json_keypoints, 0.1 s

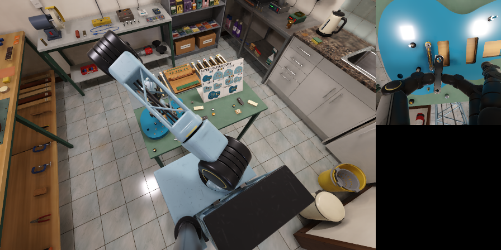R 676 49 121, -1 -4 -100, -18 -98 4, 12, tips 0 -19 158, 30 106 171, 0 16 160, -30 112 167. Camera -2 172 1117, 43 -23 -87, -48 -88 0
{"arm": {"points": [677.5, 53.8, 240.5, 678.9, 64.3, 119.9, 673.2, 33.3, 121.2], "thumb": [0.0, -18.9, 157.7], "index": [30.3, 105.7, 171.0], "middle": [0.0, 16.0, 159.8], "ring": [-30.3, 112.0, 167.5]}}

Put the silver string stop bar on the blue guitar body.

{"arm": {"points": [701.8, 104.2, 226.9, 702.2, 108.6, 106.6, 701.0, 88.7, 107.5], "thumb": [0.0, -17.2, 156.8], "index": [30.3, 105.6, 171.1], "middle": [0.0, 13.2, 158.8], "ring": [-30.3, 114.3, 166.2]}}
